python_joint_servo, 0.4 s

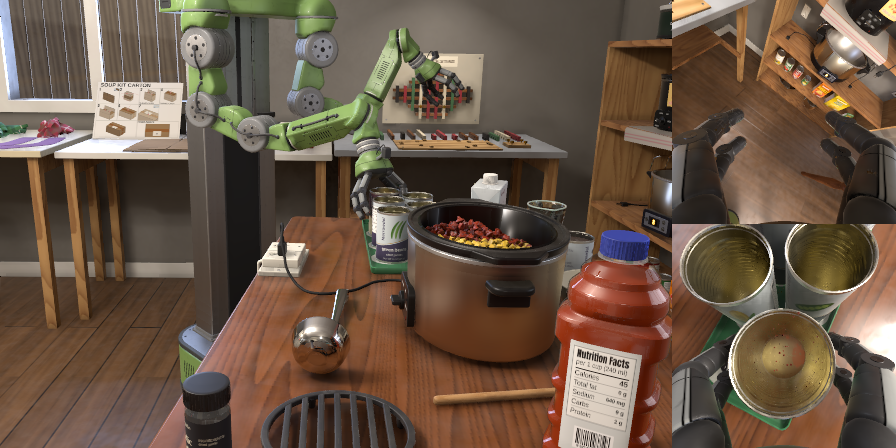R joints -24 -1 59 50 130 102 -85, 621 -40 66, 48 -13 -87, -26 -97 0, 90, tips 19 -53 147, 18 53 147, -18 53 146, -18 -53 146. L joints 69 -13 70 96 136 138 -118, 281 626 303, 38 60 -70, 92 -17 35, 91, tips 18 54 146, 18 -53 147, -18 -54 147, -18 54 146. Torso joints 624. Base. Camera 1663 -1147 444, -71 65 -26, 67 74 1
right.servo_j([-0.423, -0.022, 1.031, 0.879, 2.269, 1.773, -1.475])
right.gripper.move(0.090)
right.move_thumb(0.019, -0.053, 0.147)
right.move_index(0.018, 0.053, 0.147)
right.move_middle(-0.018, 0.053, 0.146)
right.move_ring(-0.018, -0.053, 0.146)
left.servo_j([1.206, -0.224, 1.223, 1.668, 2.372, 2.404, -2.063])
left.gripper.move(0.091)
left.move_thumb(0.018, 0.054, 0.146)
left.move_index(0.018, -0.053, 0.147)
left.move_middle(-0.018, -0.054, 0.147)
left.move_ring(-0.018, 0.054, 0.146)
torso.move(0.624)
base.move(0.000, 0.000, 0.000)

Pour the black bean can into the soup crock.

right.servo_j([-0.455, -0.104, 1.134, 0.933, 2.206, 1.884, -1.522])
right.gripper.move(0.091)
right.move_index(0.018, 0.054, 0.147)
right.move_middle(-0.018, 0.054, 0.146)
left.servo_j([1.208, -0.225, 1.223, 1.669, 2.374, 2.404, -2.064])
